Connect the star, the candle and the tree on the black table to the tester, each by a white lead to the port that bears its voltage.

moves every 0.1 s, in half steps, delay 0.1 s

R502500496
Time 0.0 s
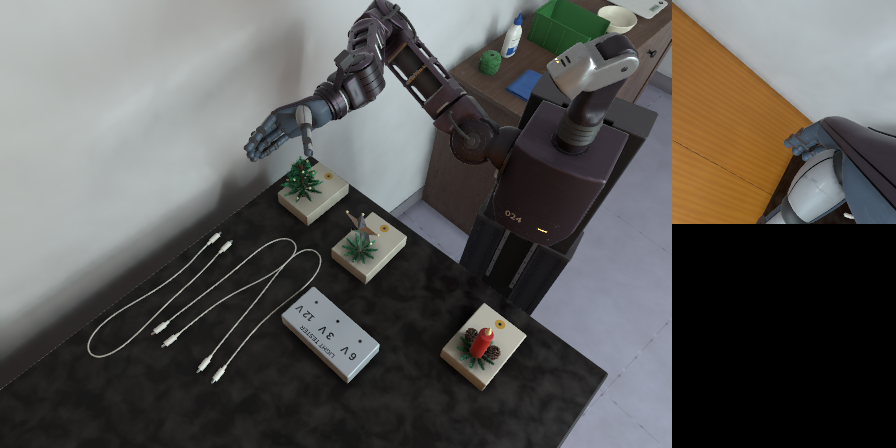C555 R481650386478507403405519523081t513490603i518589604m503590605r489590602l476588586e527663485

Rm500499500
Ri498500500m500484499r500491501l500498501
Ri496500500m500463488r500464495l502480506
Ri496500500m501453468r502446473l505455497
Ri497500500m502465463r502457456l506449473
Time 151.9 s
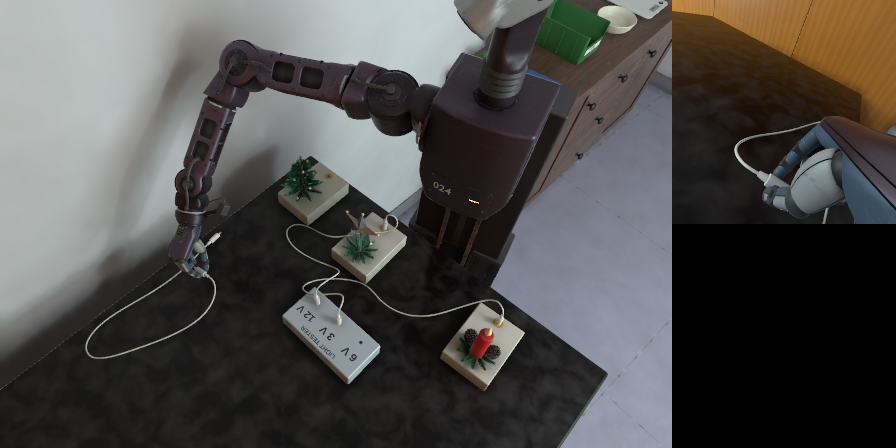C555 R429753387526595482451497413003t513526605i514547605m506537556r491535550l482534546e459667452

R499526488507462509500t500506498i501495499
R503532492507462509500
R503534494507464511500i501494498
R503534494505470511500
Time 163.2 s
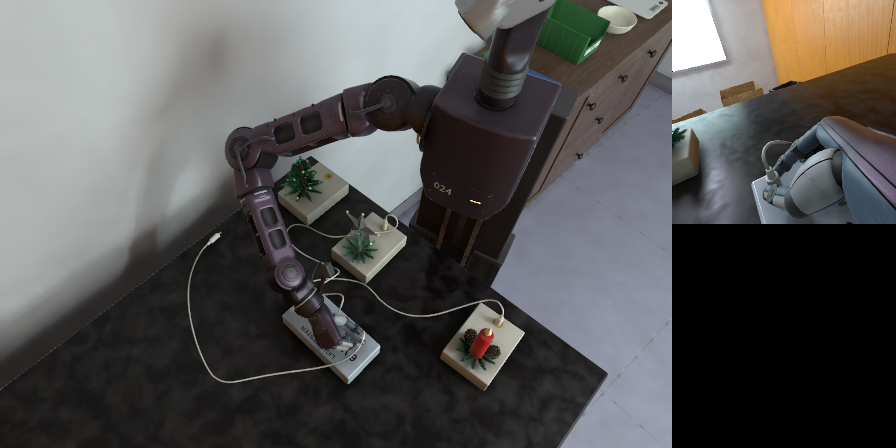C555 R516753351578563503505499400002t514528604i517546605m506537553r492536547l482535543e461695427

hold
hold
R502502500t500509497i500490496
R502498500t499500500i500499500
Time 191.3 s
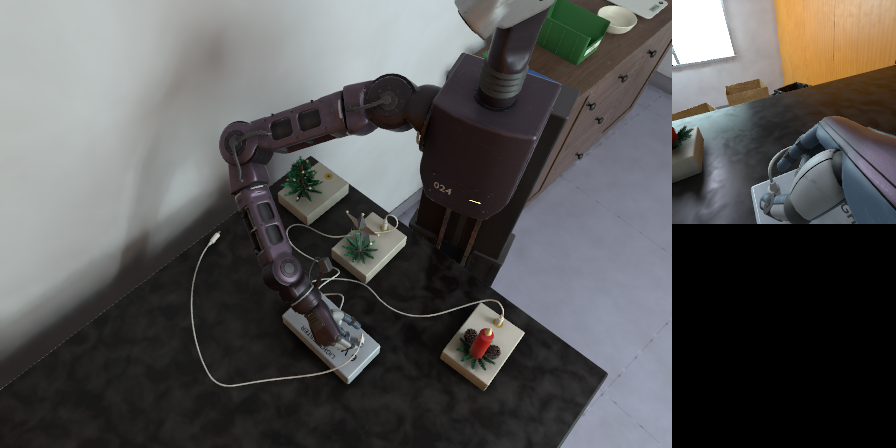C555 R513746351574567506511497401015t513520604i513559605m506537562r492534555l482533550e459690427

R484466497l500499500
R492482499l500499500
hold
hold
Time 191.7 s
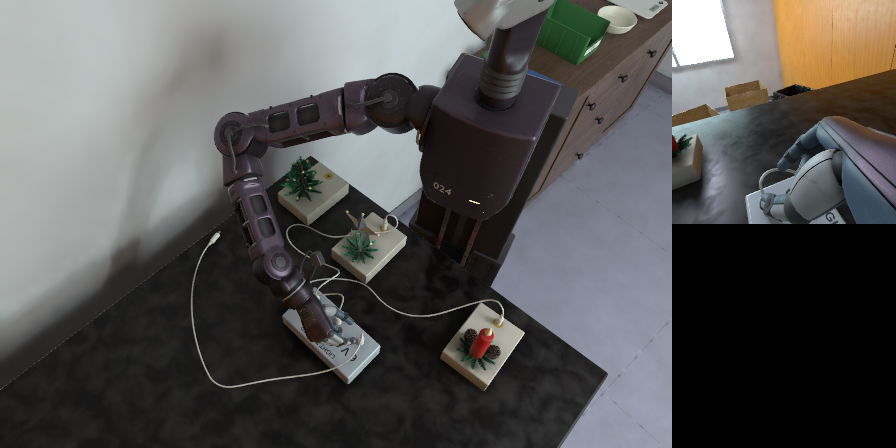C555 R511743351574567506511497401015t513520604i513559605m506537562r492534555l482532550e458686428

Rl500501500
R502498498
R492488497506508501500
R480476496510516501500
R466472499514524501500
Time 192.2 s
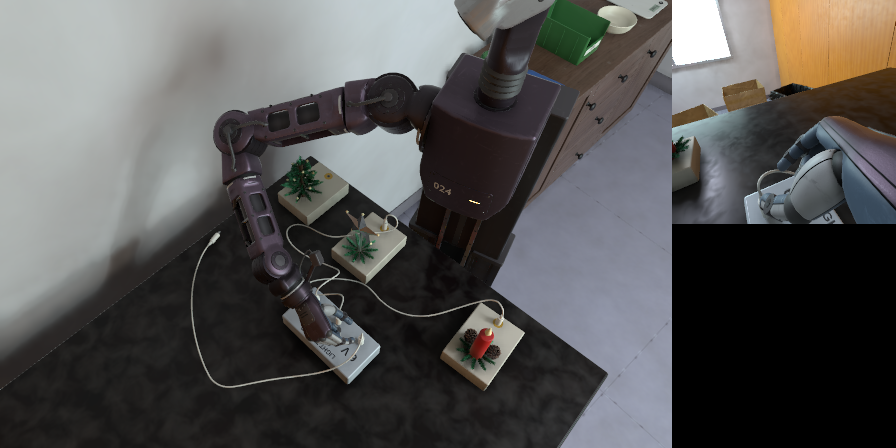C555 R509740350574567504506500400015t513520604i513559605m506537562r492534555l482533550e457684428

R458474502518530502500
R453478504520534500500
R451480505520536500500
R451486507520536502500
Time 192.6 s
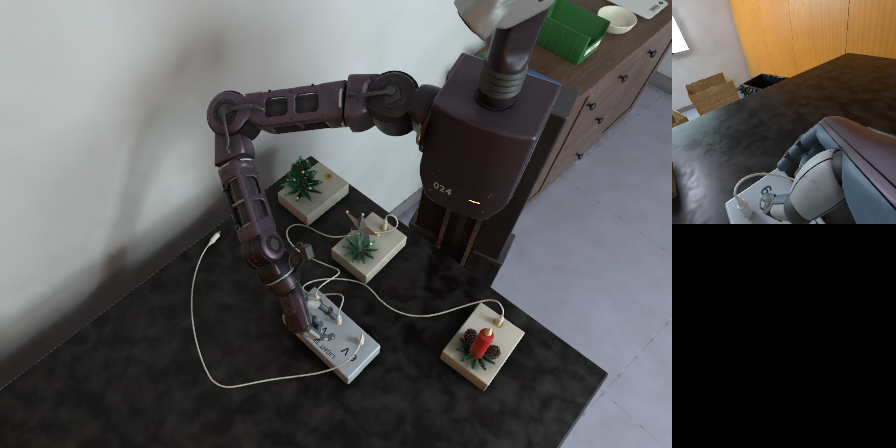C555 R498735351574567495480515403015t513520604i513559605m506537562r492534555l482533550e455675433

R451488509518536504500
R453492512518536502500
R452496516518538502500
R452498520518538504500
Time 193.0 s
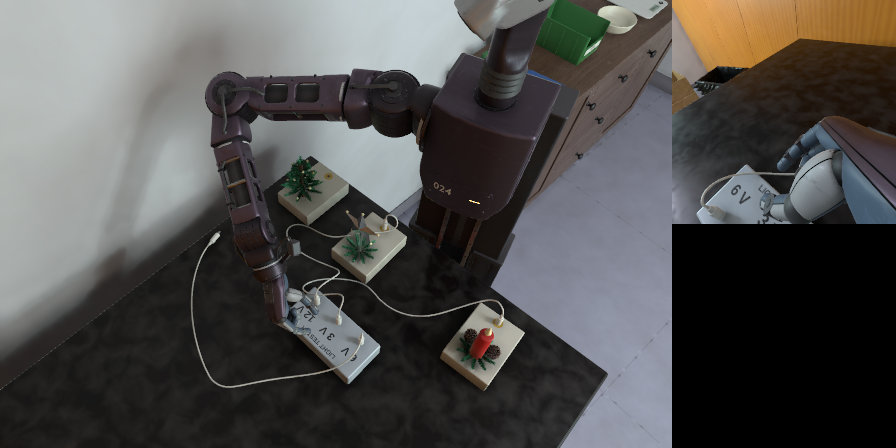C555 R488734353571569486459525412015t513520604i513559605m506537562r492534555l482533550e455670439

R452500522518538504500
R454504524518538504500
R453508526518538504500
R455510530516536505500
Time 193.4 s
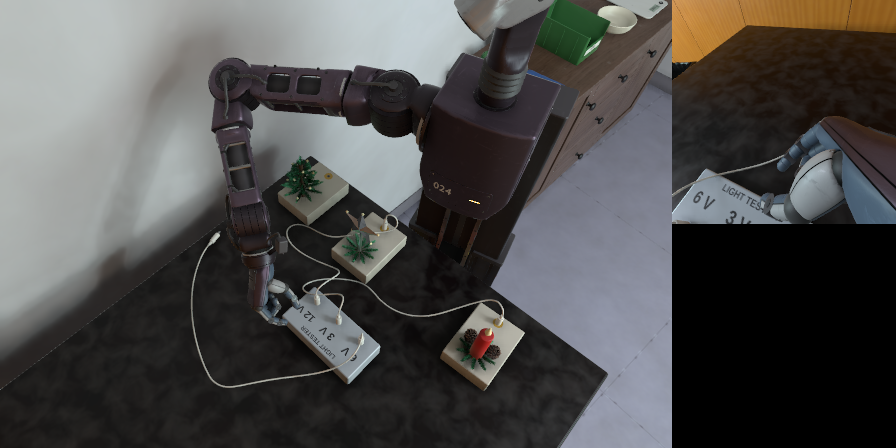C555 R477735358563574476435534432015t513520604i513559605m506537562r492534555l482533550e457668445

R455510532516536505500
R454512536515538507500
R456516538515538507500
R458518540515536507500
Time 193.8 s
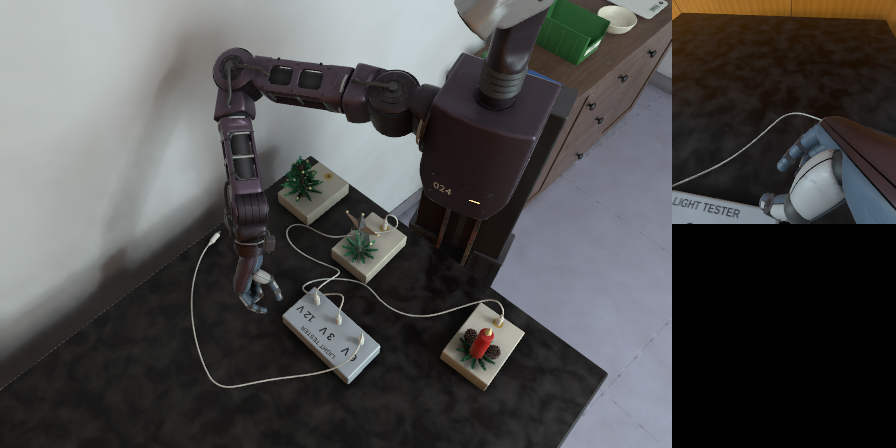C555 R467738366552579469418536455015t513520604i513559605m506537562r492534555l482533550e458666450

R458520544517536510500
R457520548517536510500
R457522550517536512500
R459524554517536512500
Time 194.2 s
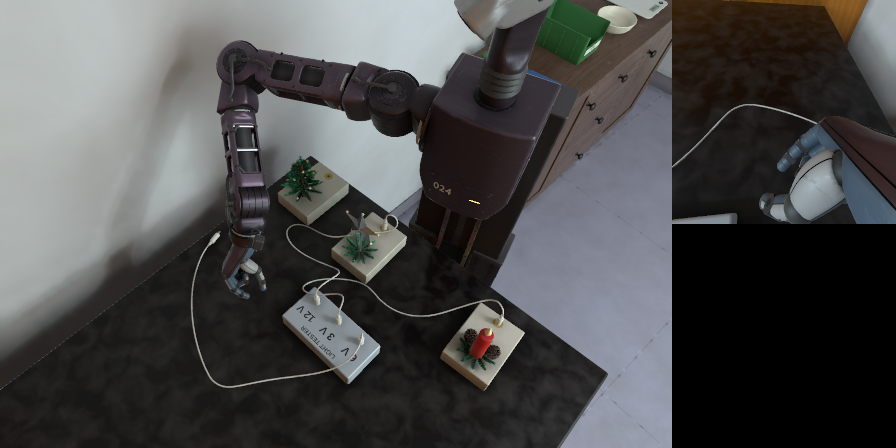C555 R457743376539586467408534481015t513520604i513559605m506537562r492534555l482533550e460665454

R458526558519536512500
R458526562519534512500
R460526567521532512500
R459526572521532514500
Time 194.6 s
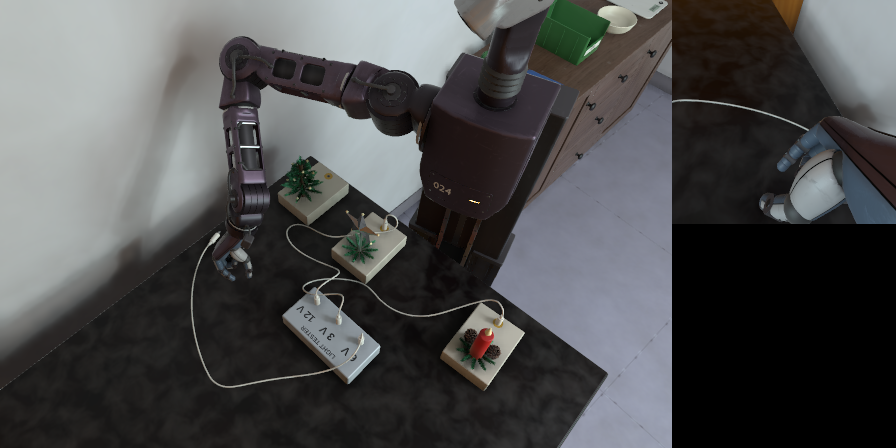C555 R448749389524593472404527508015t513520604i513559605m506537562r492534555l482533550e461665456

R461526575523532514500
R460526579525532514500
R462524581525530512500
R462522585527528513500
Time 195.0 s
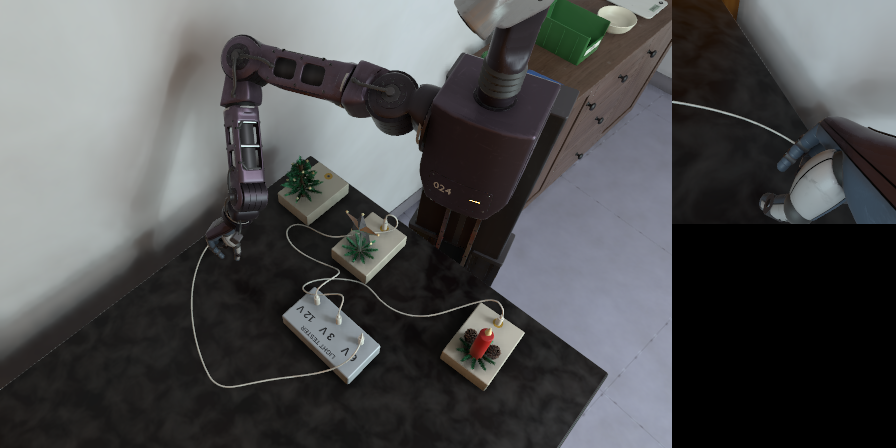C555 R439754406510598484407515532015t513520604i513559605m506537562r492534555l482533550e461664458

R464520585527524511500
R467516577527522509500
R472512564526518506500
R476512542520514504500
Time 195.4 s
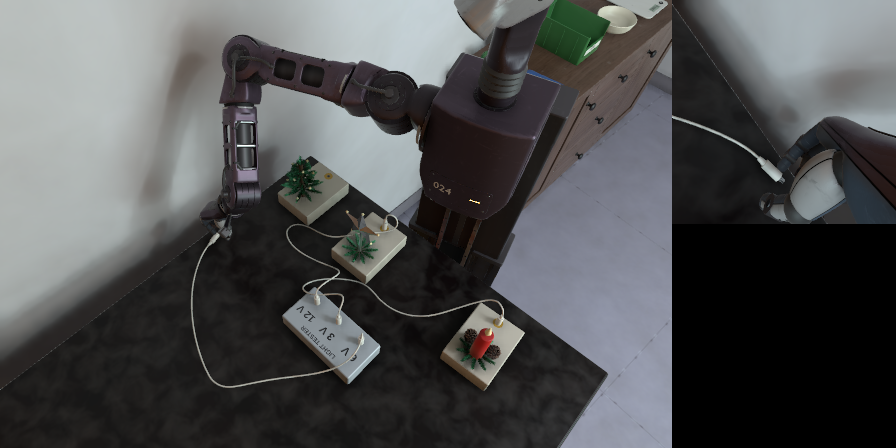C555 R433757421504600499411504546015t513520604i513559605m506537562r492534555l482533550e461665458

R481514526514510503500
R491510511508506501500
R498504502504502500500
hold
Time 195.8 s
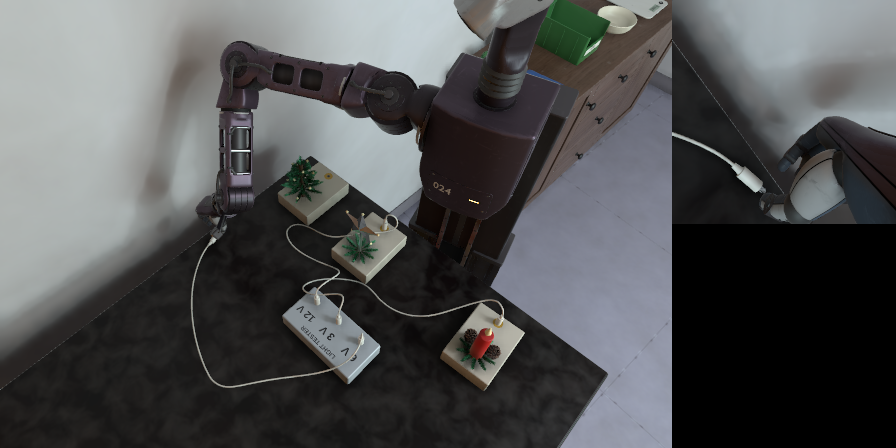C555 R430759425504600506414500550015t513520604i513559605m506537562r492534555l482533550e461666456

hold
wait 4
R500498496
hold
hold
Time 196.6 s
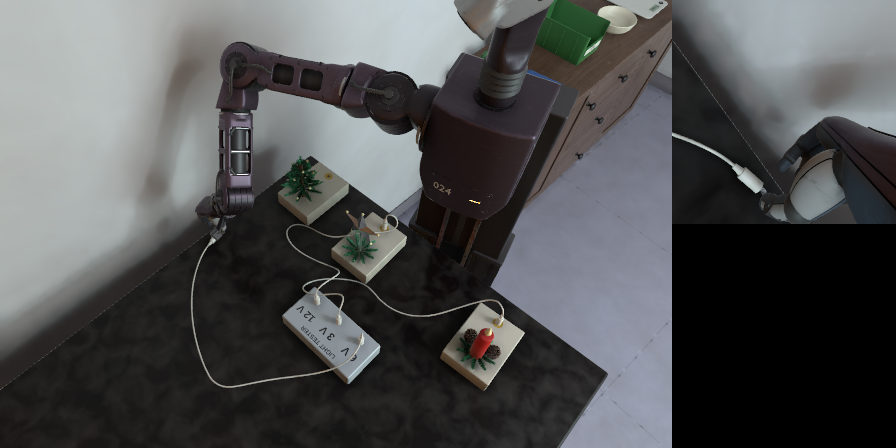C555 R430759424504600506413500550015t513520604i513559605m506537562r492534555l482533550e461667456

hold
R497516490500498500500
R490530479500496500500
R490536477
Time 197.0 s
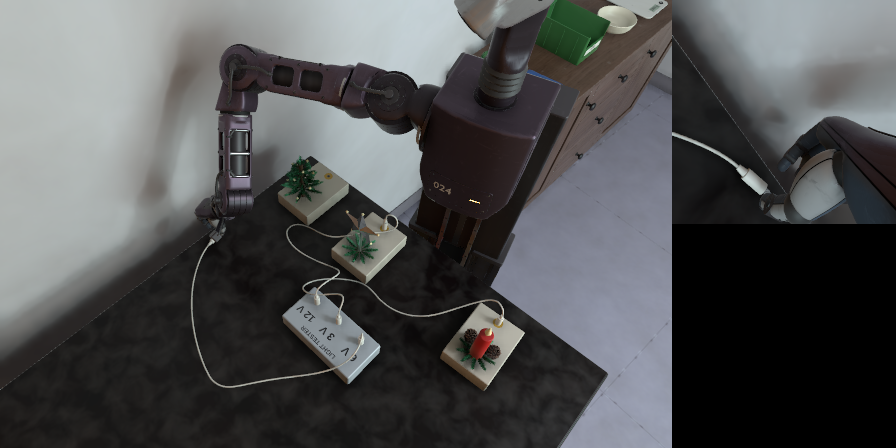C555 R429763422504600506413500549015t513520604i513559605m506537562r492534555l482533550e460669453

R494532483
R499520494
R502506498
hold
